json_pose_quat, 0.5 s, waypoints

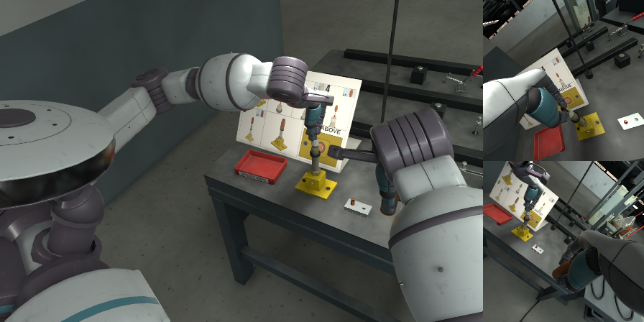R 663 -224 300, 0 0 -100, 90 44 0, 20, tips 22 38 153, 30 81 155, 6 75 155. L 789 110 220, 0 1 -100, -90 -43 0, 0, tips 20 -44 153, 24 -73 155, 9 -55 79. Camera 199 -498 849, 38 67 -64, 80 -59 -14
{"right": {"position": [0.663, -0.224, 0.300], "rotation": [0.002, 0.530, 0.848, 0.000], "gripper": 0.020, "thumb": [0.022, 0.038, 0.153], "index": [0.030, 0.081, 0.155], "middle": [0.006, 0.075, 0.155]}, "left": {"position": [0.789, 0.110, 0.220], "rotation": [0.001, -0.847, 0.532, 0.003], "gripper": 0.000, "thumb": [0.020, -0.044, 0.153], "index": [0.024, -0.073, 0.155], "middle": [0.009, -0.055, 0.079]}}

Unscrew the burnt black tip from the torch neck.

{"right": {"position": [0.663, -0.224, 0.301], "rotation": [0.002, 0.529, 0.848, -0.001], "gripper": 0.004, "thumb": [0.024, 0.050, 0.150], "index": [0.029, 0.071, 0.152], "middle": [0.006, 0.074, 0.154]}, "left": {"position": [0.791, 0.111, 0.221], "rotation": [0.000, -0.490, 0.872, 0.002], "gripper": 0.006, "thumb": [0.021, -0.039, 0.153], "index": [0.023, -0.077, 0.155], "middle": [0.009, -0.055, 0.084]}}
